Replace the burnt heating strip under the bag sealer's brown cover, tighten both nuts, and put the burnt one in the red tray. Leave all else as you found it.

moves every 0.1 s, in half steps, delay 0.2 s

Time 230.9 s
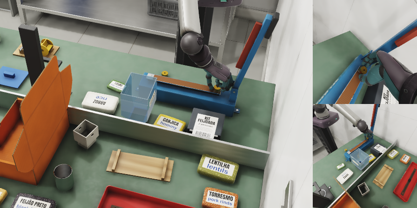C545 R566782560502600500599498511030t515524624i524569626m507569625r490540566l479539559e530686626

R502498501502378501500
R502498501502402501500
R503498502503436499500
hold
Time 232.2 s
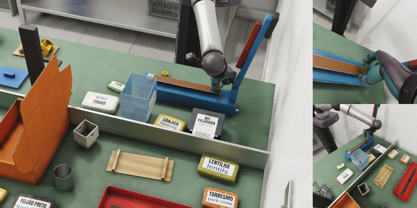C545 R566782559501600502553498585024t515526624i524565626m507566626r490540566l479539560e544703616

Ri500494500m500494500
Rt500505499i499497499m499498499
Rt501514497i499496498m499497498r500500498l500501498
R497500501t502520495i498494497m499494497r500500497l501500497
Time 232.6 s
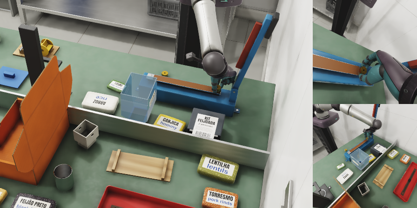C545 R566782560501600502553498585021t515525624i524561626m507562626r490540566l479539560e544703616

R499500502500508500500i499492497m500493497l501500497
R498498503500530500500t502518495i498490497m500491496r500500497l501501497
R499498504500558500500r500500497l501500497
R498498503498590499500r500500497l500500498
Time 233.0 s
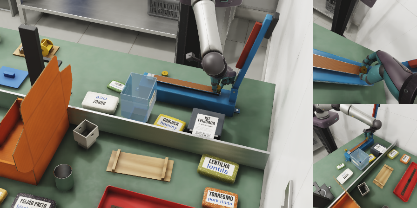C545 R566782559501600502556498583019t515528624i524562625m506562625r490540563l479539556e543702616

R499498502498614499500i499491497r500500497l500500498e429418549
R499498502498630499500
R499498502500638500500m500492497r500501497l500501498
R499498502500642500500
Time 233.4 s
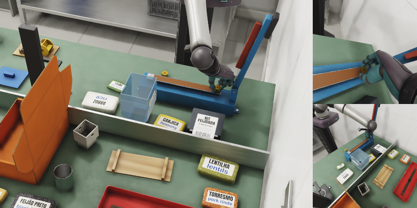C545 R566782559501600500589499545018t515528624i524561625m506562625r490540559l479540553e533692622

R498498503501642498500
R499498504498642499500m499492497r499501499l500501499
R499498504498642499500
R499498504500642500500
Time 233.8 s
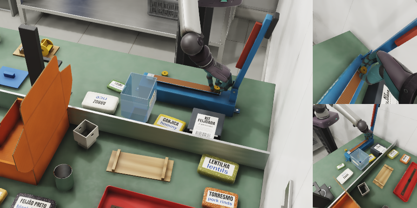C545 R566782559502600500597498474019t514528624i524561625m507562625r490541557l479541552e527677632

R499498504500642500500r500502499
R501498503500642500500
R499500504499636502500
R499500504499620502500
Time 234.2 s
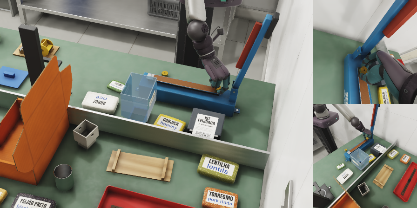C545 R566782559502600499554499416018t513528624i524561625m506562625r490543556l478541551e533666639

R499498504499602502500e669470503
R501498503499588502500e663484506
R500496500499582502500e628496504
R500498500499582502500
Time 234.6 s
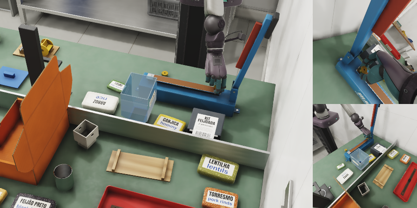C545 R566782559501600499498499400018t514529624i524562625m506563626r490543556l478541551e555660640

R501498503499568502500t504517495i498490497
hold
hold
hold
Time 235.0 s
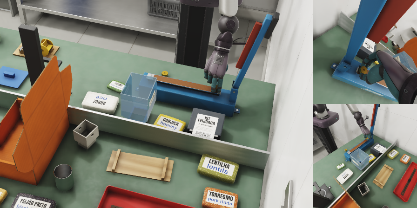C545 R565782559500600498461498408018t515529624i525562626m506563625r490543556l478541551e567660640

hold
hold
Rt503516495
R501498503500498500500t501508498i499495498m500496498
R501498503500492500500t500499500i500501500m500501500
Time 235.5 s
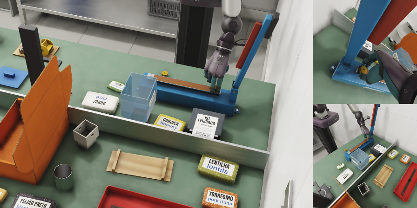C545 R565782560499600498458498409018t515529624i525562626m506563626r490543556l478541551e567660640

R500498500500472500500t500497500i500502500m500502500
R500498500500448500500t500495500i500504500m500504500e477496502
R499500502500430500500t500495500i500506500m500505500r500498502l500499502e433496499
R499500504500420500500t500497500i499505500r500497504l501497503
R498500506501416498500t499500500i499502500r500498506l501498505
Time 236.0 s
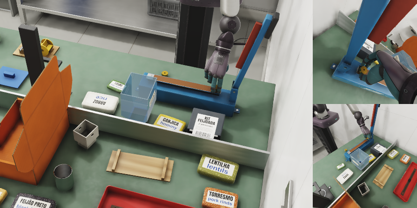C545 R566782559499600498472498404026t515525624i525566626m506567626r490543556l478541551e564660640

R498498503501404498500t500501500
R497496501500388500500r500500503l500499503
R496494502498374499500r500500502l500500502e365548493
R496494502498364499500m500499499r500500502
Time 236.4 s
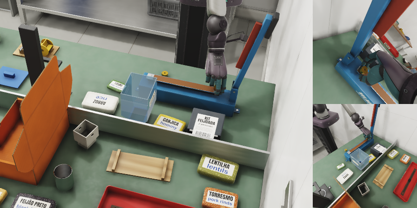C545 R566782560500600499517499401030t515524624i524569626m506570626r490540562l479539556e544662639

R496496502498360499500r500500502l501500502
R496496502499360497500r500500502
R496498502499360497500r500500502l500500501
R496498502501360498500
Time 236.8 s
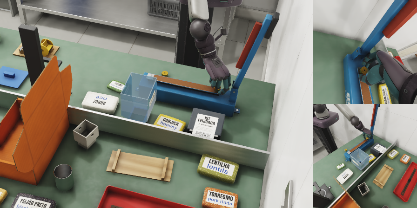C545 R566782559500600499576499435030t515524624i524569626m506569625r490540564l479538559e530670636

R499500504500358500500m501503501
R498500503500358500500
R498500503500358500500
R499500502502360501500
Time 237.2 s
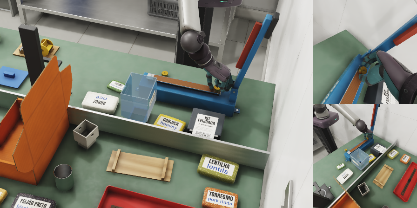C545 R566782559501600499600499502030t515524624i524569626m506569625r490540566l478539559e529684627

R502500501502370501500
R502498501502388501500
R502498504503418499500m500499500
R502498504
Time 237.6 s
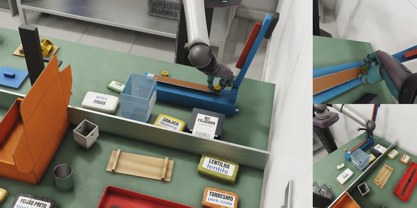C545 R565782559501600500574499567030t515524624i524569626m507570626r490540566l478539559e539699618

hold
hold
hold
hold
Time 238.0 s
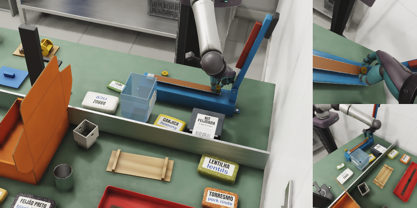C545 R565782560501600501553498585030t515524624i524569626m507569626r490540566l478539559e543703616

Rt500502500i500497500m500497500
Rt500505500i500494500m500494500
Ri500494500
Rt500499500i500494500m500494500
